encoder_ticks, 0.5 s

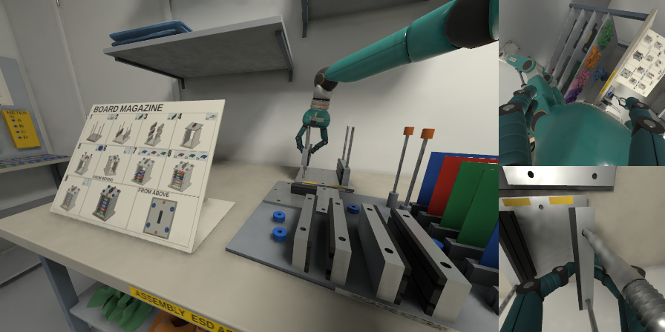R joints 67 97 -71 66 105 -68 -36, 445 -670 114, 19 -9 -98, 92 36 15, 17, tips 0 -16 143, 12 18 147, -12 19 147. L joints -53 30 52 132 -60 87 -59, 94 362 85, 40 -71 -58, 61 -27 75, 126, tips 0 75 145, 12 -74 147, -12 -74 147. Torso joints 477. Base. Head -46 16. Camera 173 -68 228, 67 -69 -28, -72 -70 0
2812,3151,1239,2801,3242,1272,1644,17,0,-16,143,12,18,147,-12,19,147,1446,2391,2644,3544,1361,3037,1375,126,0,75,145,12,-74,147,-12,-74,147,477,0,0,2048,1526,2231

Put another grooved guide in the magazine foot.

2790,3126,1181,2800,3269,1363,1642,2,0,12,129,12,-11,132,-12,-13,131,1447,2391,2646,3544,1363,3037,1374,126,0,75,145,12,-74,147,-12,-74,147,476,0,0,2048,1526,2231
